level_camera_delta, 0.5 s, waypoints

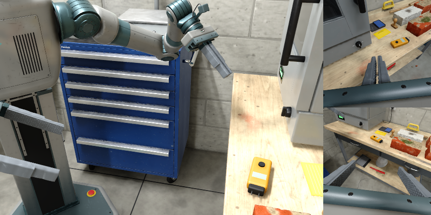R -222 399 481, 83 53 19, 19 5 -98, 128. L 201 424 883, 56 62 -54, -65 -7 -76, 6. Camera 615, -1 53 85, 100 1 0

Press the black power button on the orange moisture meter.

R500500500500500500500 L526520409506498503494
